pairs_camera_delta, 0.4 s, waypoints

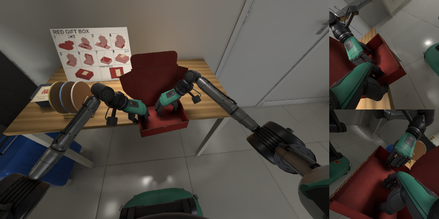R 13 18 591, -2 63 77, -98 15 -14, 47, tips 15 16 125, 21 78 126, 4 79 125, -12 78 121, -27 80 109. L -120 57 541, -13 61 78, -95 16 -27, 8, tips 15 -39 121, 20 -61 124, 3 -62 124, -13 -63 121, -28 -62 110. Base. Camera 1246, 2 -63 -77

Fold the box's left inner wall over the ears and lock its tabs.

R: position x=+1 y=+8 z=+9 rotation rx=-0.4 ry=+0.7 rz=-0.7 grip=+7 thumb thumb_x=-1 thumb_y=-2 thumb_z=+0 index index_x=+0 index_y=+6 index_z=+1 middle middle_x=+0 middle_y=+3 middle_z=+1 ring ring_x=+0 ring_y=+0 ring_z=+0 little little_x=+0 little_y=+0 little_z=+0 | L: position x=-2 y=-4 z=-5 rotation rx=+0.0 ry=+1.2 rz=-1.0 grip=+7 thumb thumb_x=+0 thumb_y=+4 thumb_z=+0 index index_x=+0 index_y=-3 index_z=+0 middle middle_x=+0 middle_y=-4 middle_z=+0 ring ring_x=+0 ring_y=-4 ring_z=+0 little little_x=+0 little_y=-4 little_z=+0 | base forward=+0 left=+0 turn_left=+0.0
